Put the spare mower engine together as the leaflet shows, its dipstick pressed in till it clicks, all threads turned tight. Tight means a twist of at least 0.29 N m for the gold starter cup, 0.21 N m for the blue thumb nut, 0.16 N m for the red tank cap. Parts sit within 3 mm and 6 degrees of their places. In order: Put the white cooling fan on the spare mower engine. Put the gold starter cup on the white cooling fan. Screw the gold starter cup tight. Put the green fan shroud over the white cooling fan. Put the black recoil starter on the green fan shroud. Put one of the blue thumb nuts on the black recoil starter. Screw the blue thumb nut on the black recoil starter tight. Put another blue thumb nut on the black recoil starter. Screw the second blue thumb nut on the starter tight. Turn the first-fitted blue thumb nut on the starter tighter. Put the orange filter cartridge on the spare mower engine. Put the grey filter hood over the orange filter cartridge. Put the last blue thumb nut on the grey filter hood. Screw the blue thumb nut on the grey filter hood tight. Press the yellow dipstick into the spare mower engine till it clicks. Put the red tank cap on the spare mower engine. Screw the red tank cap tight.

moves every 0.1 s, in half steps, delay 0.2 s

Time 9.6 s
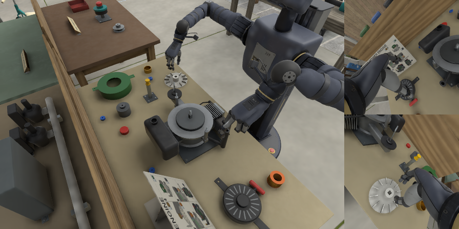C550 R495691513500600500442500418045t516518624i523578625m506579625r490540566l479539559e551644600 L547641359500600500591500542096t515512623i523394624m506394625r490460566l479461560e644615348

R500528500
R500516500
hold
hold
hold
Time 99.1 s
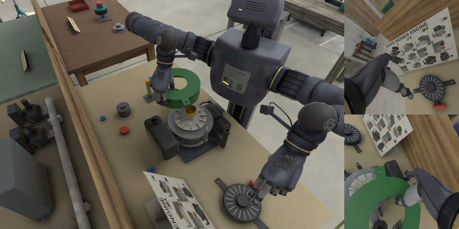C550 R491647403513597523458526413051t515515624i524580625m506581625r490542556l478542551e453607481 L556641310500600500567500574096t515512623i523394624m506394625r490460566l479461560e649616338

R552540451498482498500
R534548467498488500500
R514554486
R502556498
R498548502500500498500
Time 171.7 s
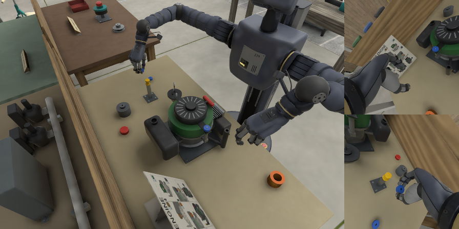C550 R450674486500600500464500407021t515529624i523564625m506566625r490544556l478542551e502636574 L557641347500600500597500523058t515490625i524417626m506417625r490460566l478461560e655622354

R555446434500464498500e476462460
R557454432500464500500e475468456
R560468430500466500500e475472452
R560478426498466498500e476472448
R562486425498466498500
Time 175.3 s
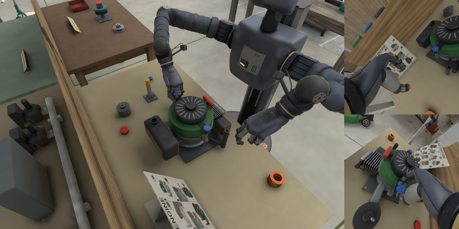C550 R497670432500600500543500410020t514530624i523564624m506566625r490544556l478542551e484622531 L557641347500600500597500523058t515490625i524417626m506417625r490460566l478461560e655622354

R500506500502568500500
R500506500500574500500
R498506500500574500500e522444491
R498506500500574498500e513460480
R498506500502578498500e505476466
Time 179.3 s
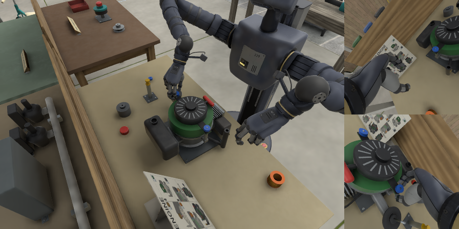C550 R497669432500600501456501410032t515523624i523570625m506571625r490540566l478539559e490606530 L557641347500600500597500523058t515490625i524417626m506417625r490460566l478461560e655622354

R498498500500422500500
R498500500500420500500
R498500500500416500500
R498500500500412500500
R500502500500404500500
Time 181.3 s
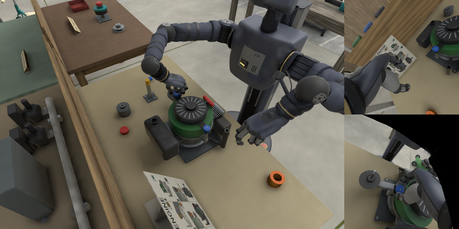C550 R496670432500600500598500522020t514529624i524565624m506564624r490540564l479539558e485629497 L557641347500600500597500523058t515490625i524417626m506417625r490460566l478461560e655622354

R500500502500600500500t502512497i499494498m500494498r500500497l500500498e491492596
R500500502498602500500t502514496i499493498m500493497r500500497l500500498
R500500502498602502500t503515496l500501498e505480596
R500500502500600500500r500501497l500501498
R500500502498594500500l500501498e516462565
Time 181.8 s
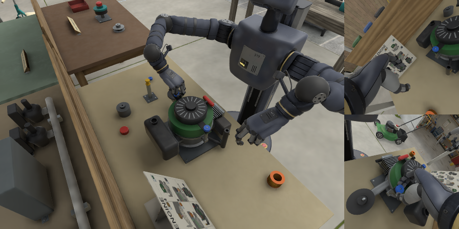C550 R496670432500600501578500438020t514529624i524564625m506564625r490540560l479540554e482627519 L557641347500600500597500523058t515490625i524417626m506417625r490460566l478461560e655622354

R500500502498588500500e521448548
R502500502500582500500t503514496i499492498r499501499l500501498
R502500502500578502500
R502500502500576502500e522444499
R502500502500576500500r500501499
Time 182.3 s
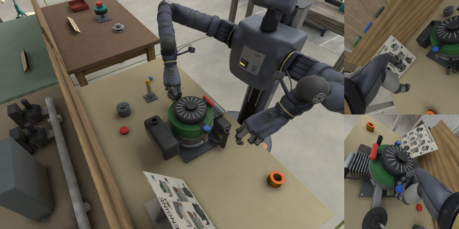C550 R497670432500600500505500400019t514530624i524565625m506564625r490541557l478541551e486616535 L557641347500600500597500523058t515490625i524417626m506417625r490460566l478461560e655622354

R502500500500578500500e503480470
R502500500502584502500
R500500500502592500500
R500500500502598502500
R502500500502602502500t503512497i498492498m499494498r500501500
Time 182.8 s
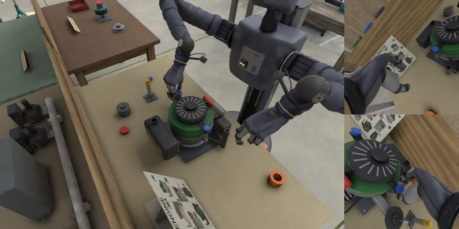C550 R497670432501600500434501425019t515530624i524565625m506564625r490542556l478542551e490606529 L557641347500600500597500523058t515490625i524417626m506417625r490460566l478461560e655622354

R500500500500602500500t503514496m499493498e528466399
R500500500500602500500
R500500500502602500500m500494498e537478405
R500502500502602500500t501509497i499494498m500497499
R500500500500602500500t501511497i499493498e526502427
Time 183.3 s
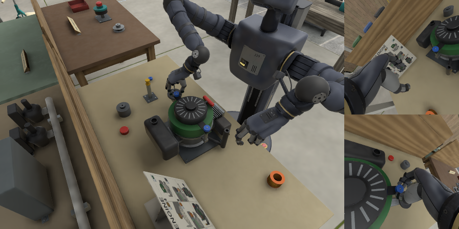C550 R497670432500600500401500512019t516530624i524565625m506563625r490543556l478542551e496597504 L557641347500600500597500523058t515490625i524417626m506417625r490460566l478461560e655622354

R498500500500600500500t501513496m500496498
R500502500500590500500t502515496i499492498m500495498
R500500500500570500500
R498500500500546500500t501508498i499496499m500497499
R498500502500522500500t500501500i500499500m500499500
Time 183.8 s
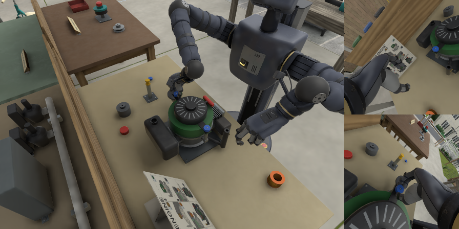C550 R497670432500600500449500586019t515529624i524564625m506563624r490543556l478542551e502598486 L557641347500600500597500523058t515490625i524417626m506417625r490460566l478461560e655622354

R500500502500508500500t500498500i500501500m500501500
Rt501497500i500503500m500503500
Rt501497500i500504500m500504500
Rt501497500i500504500m500504500
Rt500498500m500504500r500500501l500500501
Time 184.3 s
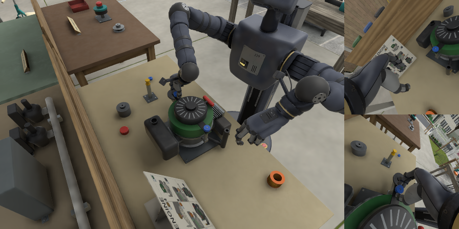C550 R497670432500600500464500593024t514526624i524566625m506565625r490543556l478542551e502600483 L557641347500600500597500523058t515490625i524417626m506417625r490460566l478461560e655622354

Rt500498500i500502500r500498503l500499503
R500498500500490500500m500502500l501497504e506492503
R500496500500474500500r500498506l500499504e505486509
R500496500500446500500r500499505l500499502
R500498500498416500500l500500502
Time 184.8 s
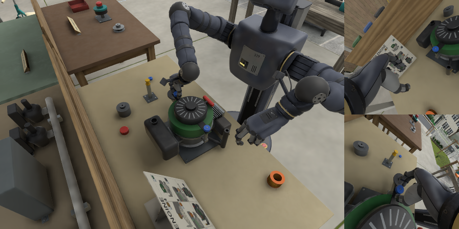C550 R497670432500600500458500591032t515523624i524570625m506570625r490541559l478540554e503600483 L557641347500600500597500523058t515490625i524417626m506417625r490460566l478461560e655622354

R500498502498400500500r500500502e489480555
R500498502500398500500r500500502l501500502
R502498502500398500500r500500502
R502498500500396500500m501501500r500500502l500500502e474502587
R500498502500396500500l500500502
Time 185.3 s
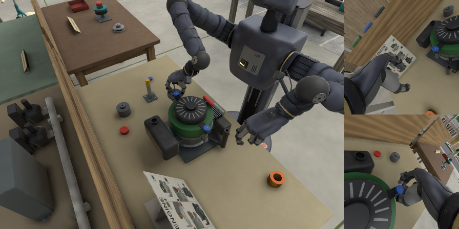C550 R497669432500600500404500529032t515523624i524570625m506570625r490540565l479539557e500595495 L557641347500600500597500523058t515490625i524417626m506417625r490460566l478461560e655622354

R500500502500396500500
R500500502500396500500e472540601
R498500502500398500500
R498500502500404500500e482550578
R498502502498412498500
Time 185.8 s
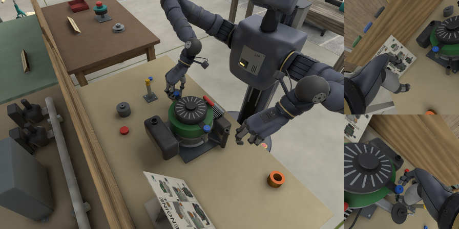C550 R497669432500600501425500434032t515523624i524570625m507571625r490540566l478539559e492601521 L557641347500600500597500523058t515490625i524417626m506417625r490460566l478461560e655622354

R498502500498420498500
R498500500500422498500
R498500500500422500500
R498500500500422500500
R498502502500418500500
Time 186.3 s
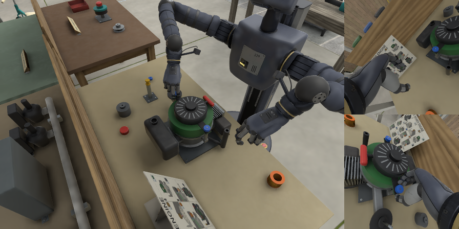C550 R497669432500600501496501400032t515523624i524570625m507571625r490540566l478539559e487614535 L557641347500600500597500523058t515490625i524417626m506417625r490460566l478461560e655622354

R498502500500412500500
R498502498500406500500e485532441
R500502498500398500500
R502502498500396500500
R502502500500396500500e501510401
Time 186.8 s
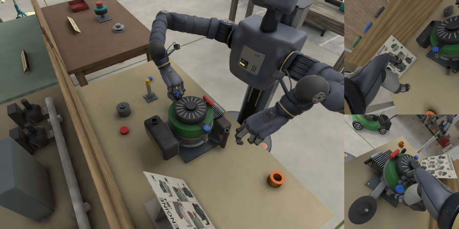C550 R496669432500600500572500430032t515523624i524570625m507571625r490540566l478539559e483626526 L557641347500600500597500523058t515490625i524417626m506417625r490460566l478461560e655622354

R500502500500394500500
R500500500500398502500t500503500i499497500m500497500e515500403
R500502498502422502500t500504500i499495500m500496500
R500504500502450502500t500504500m500496500
R500504502502474502500t500504500i500495500m500496500
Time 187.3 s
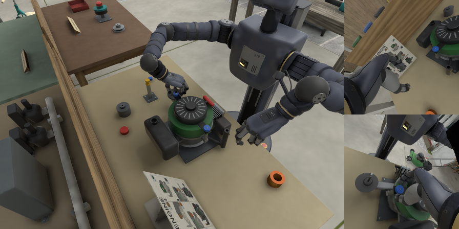C550 R497669432501600499598499519030t515524624i524569625m507570625r490540566l478539559e484629501 L557641347500600500597500523058t515490625i524417626m506417625r490460566l478461560e655622354

Rt500499500m500496500
Rm500496500
R500500500500504500500t501505499i500498499m499499499r500500499
R498500500500522500500t501513497i499495498m499497498r500500497l500500498
R498500500500544500500t502518495i499493497m499495497l501500497e490496535
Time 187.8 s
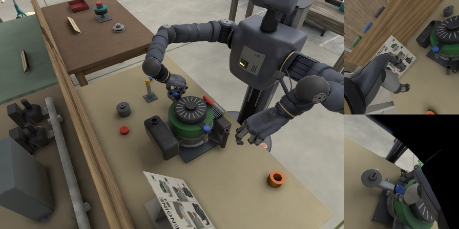C550 R497670432500600500594500535024t515526624i524564626m507564625r490540566l478539559e486630495 L557641347500600500597500523058t515490625i524417626m506417625r490460566l478461560e655622354

R500500502500570500500t502515496i499492498m500494498r500500497
R500500502500590502500i499491497r500500497l501501498e486494589
R500498502498598500500r500500497l501501498
R500498502498602500500t503514496m500494498r500500497l500500498e496488601
R500500502500602500500i498492498r500500497l500500498
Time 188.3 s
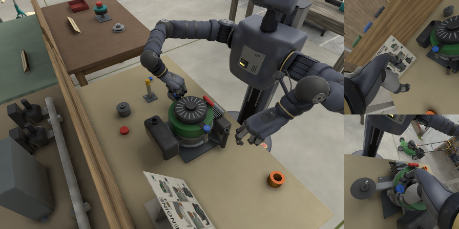C550 R496670432499600501597501476020t514529624i524564625m506564624r490540562l479540556e483629508 L557641347500600500597500523058t515490625i524417626m506417625r490460566l478461560e655622354

R500500502500600500500
R500498502498596500500i498491498r500501497l500501498e513470569
R502500502498590502500e520448552
R502500502500582502500
R500500502500578500500r499501499l500501499e520448513
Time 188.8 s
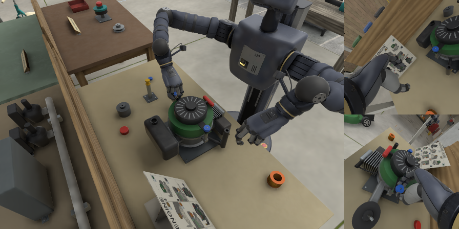C550 R496670432500600501538500407020t514529624i524564625m506564624r490541558l479541553e484624531 L557641347500600500597500523058t515490625i524417626m506417625r490460566l478461560e655622354

R500500500500576500500
R502500500500576502500e518446487
R502500500500578502500r500501499e521440471
R502500500500582500500
R500500500502590500500e520446434
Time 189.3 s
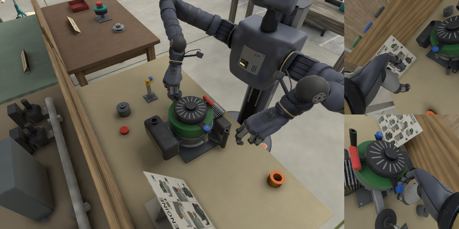C550 R497670432500600500465500406019t514529624i524564625m506564624r490542557l478542551e489609534 L557641347500600500597500523058t515490625i524417626m506417625r490460566l478461560e655622354

R500500500502598500500
R500500500502602500500e530452401
R500500500500602500500
R500500500500602500500e534474400
R500500500500602500500
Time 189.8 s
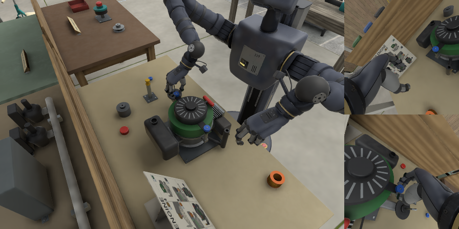C550 R497670432500600500405500469019t514529624i524564625m506563624r490542556l478542551e495595515 L557641347500600500597500523058t515490625i524417626m506417625r490460566l478461560e655622354

R500500500502602500500
R500500500502602500500e524508423
R500500500500600500500
R500500500500594500500
R498500500500576500500
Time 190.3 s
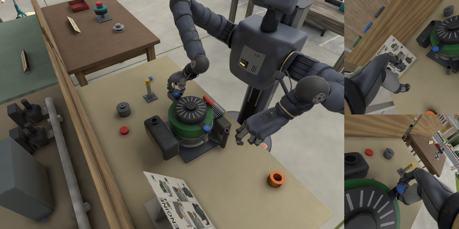C550 R497670432500600500421500562019t514529624i524564625m506563624r490542556l478542551e504593491 L557641347500600500597500523058t515490625i524417626m506417625r490460566l478461560e655622354

R498500500500552500500t502510498i499494498m500497499e505510479
R500500502500526500500t501502500i500499500m500499500
R500500502500508500500t500499500i500501500m500501500
Rt501498500i500503500m500503500
Rt501497500i500504500m500504500
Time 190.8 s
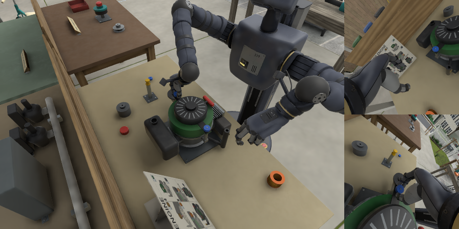C550 R497670432500600500463500593021t514528624i524564625m506564624r490542556l478542551e506597482 L557641347500600500597500523058t515490625i524417626m506417625r490460566l478461560e655622354

R500500500t501497500i500504500m500504500
hold
Ri500503500m500502500r500498502l500499502
R500498500498492500500t500499500r500498506l500499503
R500496500498476500500m500502501r500500505
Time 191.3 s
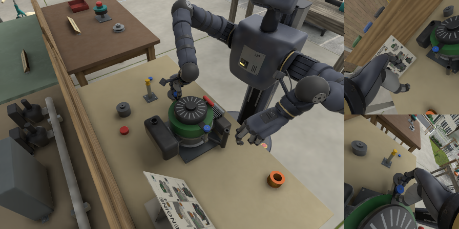C550 R497670432500600500463500593030t515524624i524569625m506568624r490542556l478542551e505597482 L557641347500600500597500523058t515490625i524417626m506417625r490460566l478461560e655622354

R500496500500450500500r500500503l501498505
R500498500500420500500r500500502l501499504
R500498500500402500500r500500502l501499504e492478553
R500498502500398500500r500500502l500500502
R502498502500396500500r500500502l500500502
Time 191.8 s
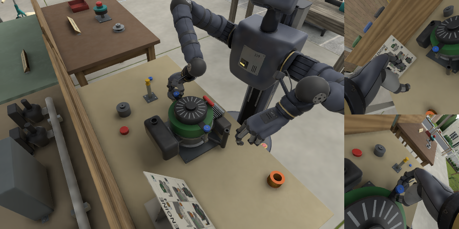C550 R497670431500600500424501565032t515523624i524571625m506570625r490541562l479539557e504594487 L557641347500600500597500523058t515490625i524417626m506417625r490460566l478461560e655622354

R502498502500396500500r500500502e472500587
R500498502500398500500r500500502
R500498502500398500500e468524600
R500500502500398500500r500499501
R500500502498400500500e473546595
